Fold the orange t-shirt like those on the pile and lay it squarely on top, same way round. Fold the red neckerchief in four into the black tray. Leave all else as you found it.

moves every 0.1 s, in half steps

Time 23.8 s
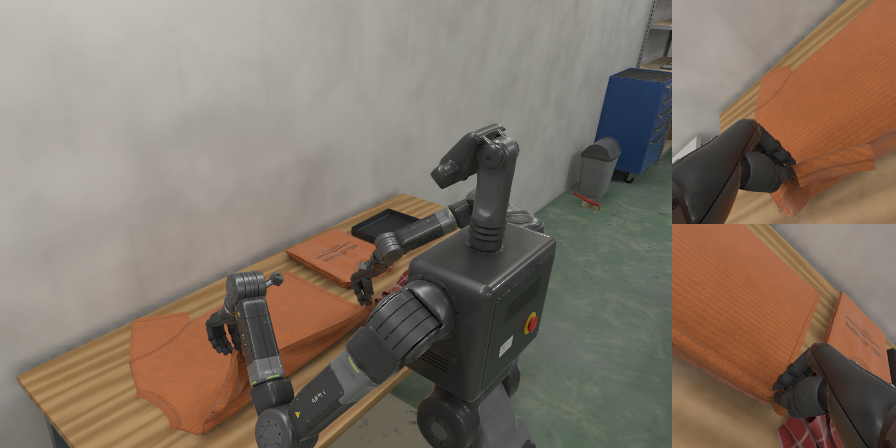C525 R526732596513598488427518566000t513539625i521550626m504551626r488547622l472549609e609647594 L442705505510599491574487434000t515460625i522450626m503453625r488453622l473451609e481698435

R487500509495500494500 L461524534499500499500
R488500511496500496500 L456530538497500497500
R488502508496500496500 L455532540497500497500
R490502510496500493500 L458534537499500496500
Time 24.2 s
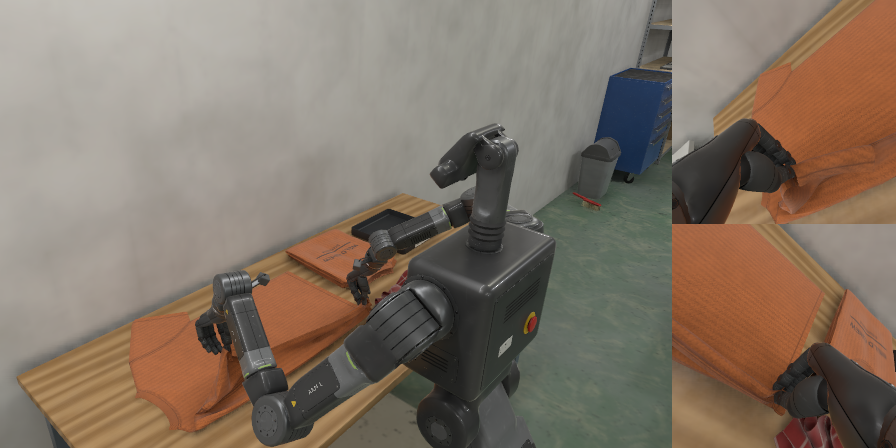C525 R524733598517597484428523565000t513539625i521550626m504551626r488547622l472549609e605647594 L433711513512599489574483434000t515460625i522450626m503453625r488453622l473451609e478696441

R488502508496500493500 L459536535499500496500
R488504508495500494500 L461542534497500497500
R491506508495500494500 L464546534
R491508508493500493500 L465550533499500499500
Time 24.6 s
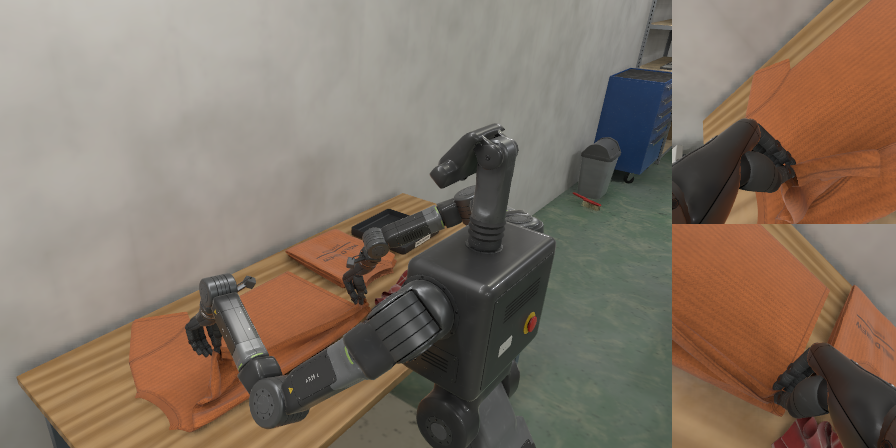C525 R521734600522596480429529564000t513539625i521550626m504551625r488547622l472549609e601647594 L425720520515598487573480435000t515460625i522450626m503453625r488453622l473451609e476692449

R491510508493500493500 L465550530497500497500
R490512507493500493500 L465550530497500497500
R493514507495500491500 L467552529499500499500
R491514505495498491500 L469552529499500499500
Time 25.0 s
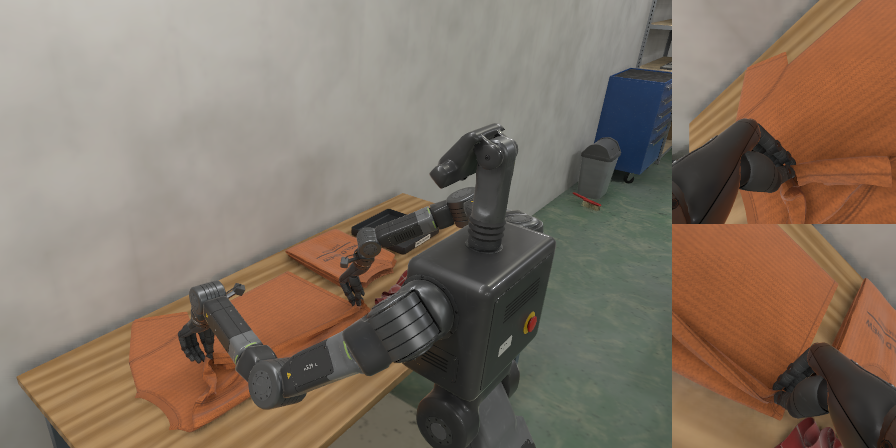C525 R520737602527593476431536562000t513539625i521550626m504551625r488547622l472549609e595649593 L418730527518597485572476435000t515460625i522450626m503453625r488453622l473451609e475687457

R494514505493500493500 L471548525497500497500
R494512503495500494500 L478538521
R497510503 L484528515499500499500
R499504499499500499500 L491514505
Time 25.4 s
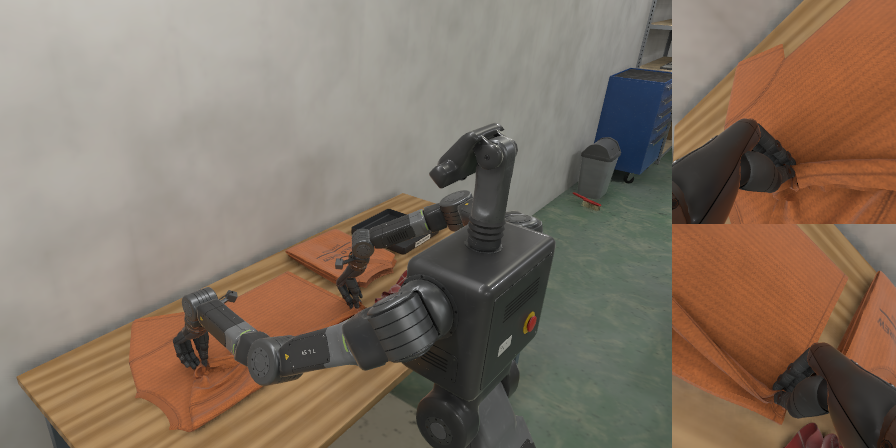C525 R518740603531591472432542561000t513539625i521550626m504551625r488547622l472549609e591651592 L413739531520596483571473435000t515460625i522450626m503453625r488453622l473451609e473680466

R501500499
hold
hold
hold
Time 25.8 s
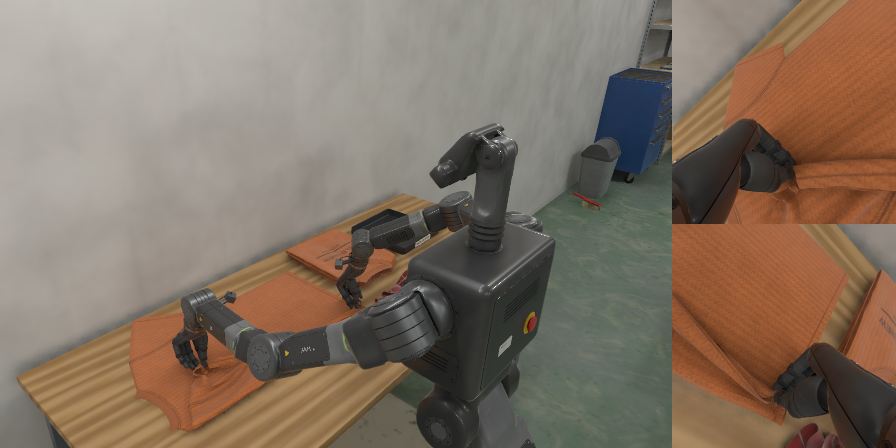C525 R518740603531591472432542561000t513539625i521550626m504551625r488547622l472549609e591651592 L413740531520596483572474435000t515460625i522450626m503453625r488453622l473451609e473680467

L501498499
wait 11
R500498500503500503500t506535482i498482491m501492495r500503500l499503500 L500498500503500503500t504466482i497519491m501507495r500497500l499497500
R499498501504500504500t504514493i499501499m501505498r499511501l498510501 L499498501504500504500t502487493i498502498m500493499r500492500l499492501
R499498501505500506500t502490499i500515500m500518501r499520500l499521501 L496498501503500506500t500512499i499484500m500480500r499481501l498479501
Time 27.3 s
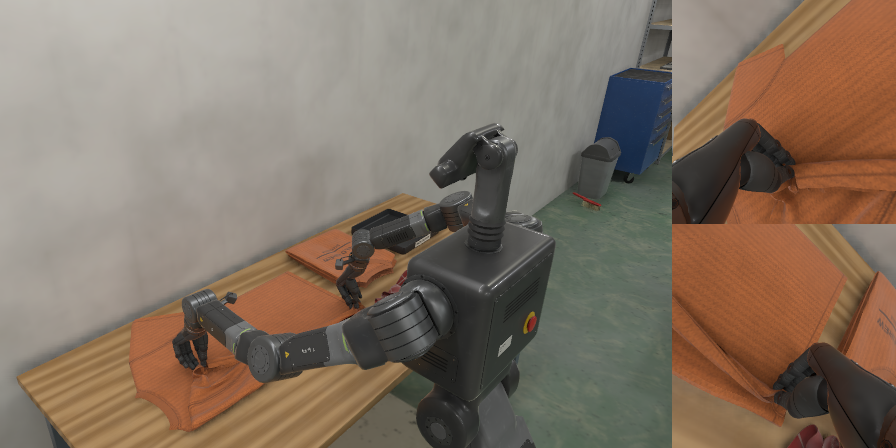C525 R518740603530592473432540561000t513540624i521552626m504553625r487551622l471552609e591651592 L412740532518597484572475435000t515459624i521448626m503451625r488450622l472448610e473681466

R497498500507500507500t502482500i500520501m501515500r500521500l501521500e504496502 L496496501503500506500t500520500i500480499m501478500r500480500l500479500
R497498503507500507500t502476501i500519499m500517500e504496502 L497496503504500504500t501524501i500481499m502482500l501487499
R496496501507500507500t500486501i500511499m500508500r501508499l501508499e501496501 L499498501504500504500t500513501m501491500r501491499l502493499
R496498501505500506500t500496500i500503499m500504500 L499498501504498504500t500504500i500496500l501496499
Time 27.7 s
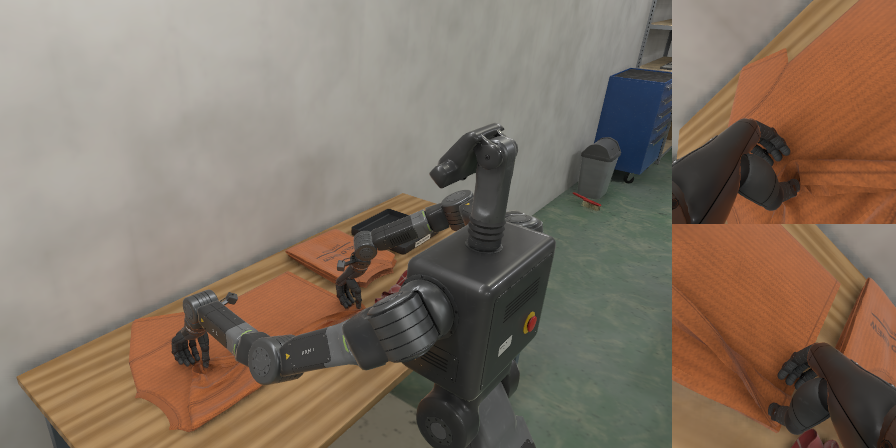C525 R517741604526594477430534563037t515520624i521573625m504572625r487571622l472573609e593651592 L411740533515598486573479434037t515480624i521428625m504428625r488430622l472428610e474681465

R496498501507500507500l500502500 L499498501504500504500t500499500r500497500
R497498503507500507500 L497498503504500504500i500501500
R499498501507500507500 L496498501504500504500
R497498500505500506500 L497496503505500506500
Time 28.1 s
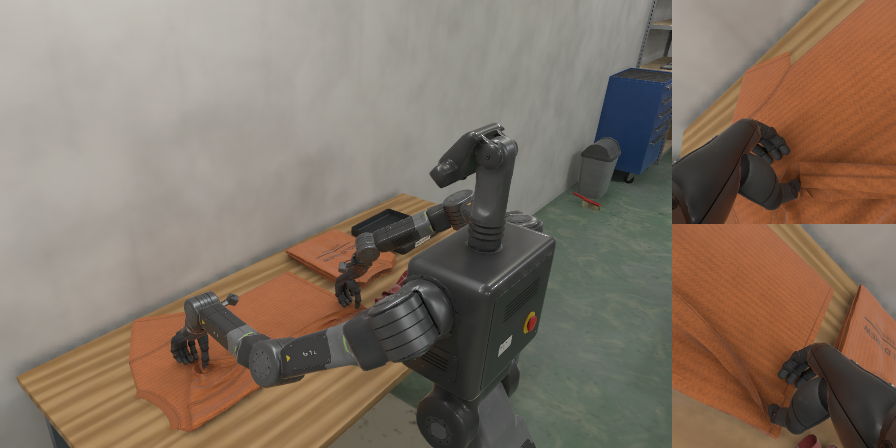C525 R516741605521596482429528564037t515521624i521573625m504573625r488573621l472575609e594651592 L410740534512599489573483434037t515479624i521427625m504427625r488427622l473425609e474682465

R497498503507500507500 L497496503505500506500
R487496509507500510500 L490496510510500510500
R477496519509500513500 L481496515514500515500
R471496525512500513500 L477494519516500518500
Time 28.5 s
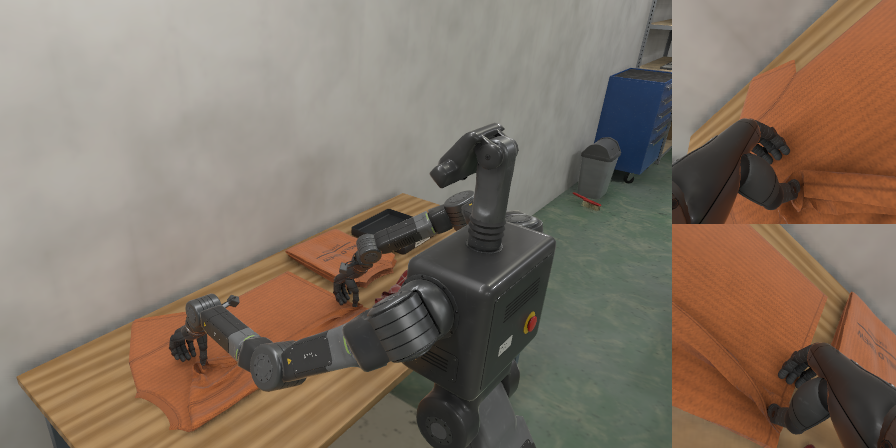C525 R513741607515598486427520565037t515521624i521573625m504573625r488573621l472575609e594652592 L408740536505600495574493433037t515479624i521428625m504427625r488427622l473425609e475684464

R472496526512500513500 L474494522518500519500
R471496525512500513500 L474494522518500519500
R471496525512500513500 L477494522518500519500
R471496525512500513500 L477494522518500519500
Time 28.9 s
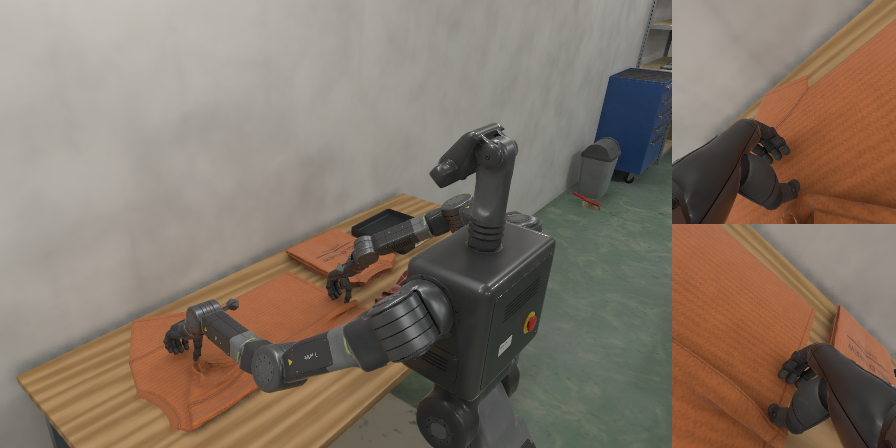C525 R507740613506600494426508566037t515521624i521573625m504573625r488573621l472575609e592654591 L402739541493600506574510434037t515479624i521428625m504427625r488427622l473425609e476685464

R474492525511500512500e483504497 L477492522516500518500
R477476519508500509500 L481474515514500515500
R480454516 L488454508512498513500
R484444512 L493442504511498512500
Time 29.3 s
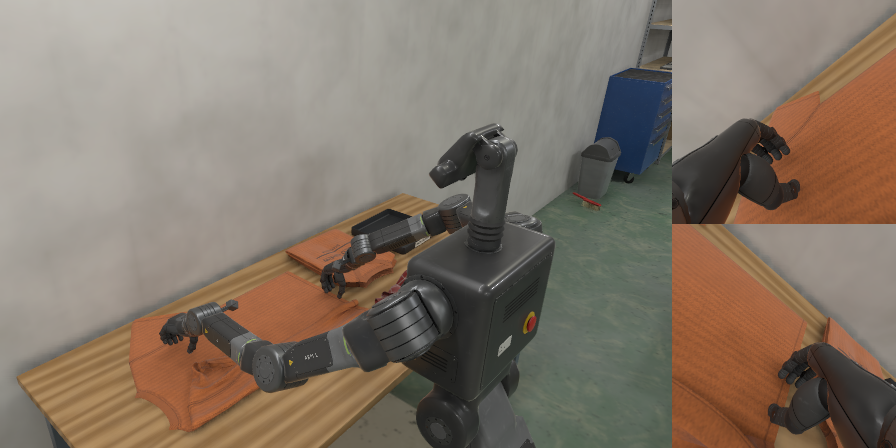C525 R502736618500600500425500567037t515521624i521573625m504573625r488573621l472575609e590653591 L397734545482597516572524435037t515479624i521428625m504427625r488427622l473425609e476685464

R485440514 L493442504508500512500
R485444511 L491442505508500509500
R485446514 L493446507508500509500
R490464507 L496464504
